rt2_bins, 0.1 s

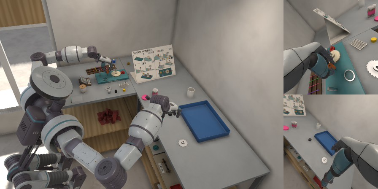R 661 -496 315, 0 0 -100, 100 0 0, 119, tips 21 -14 152, 30 130 154, 6 130 155. L 798 444 87, 2 0 -100, -99 16 -2, 13, tips 21 -41 152, 34 -74 154, 9 -76 154. Base. Camera -129 -1147 1387, 49 57 -66, 78 -63 4

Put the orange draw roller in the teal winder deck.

0 128 128 128 128 128 128 0 128 128 128 128 128 128 128 128 128 128 128 126 128 128 128 255 128 128 128 128 128 128 128 128 128 128 128 128
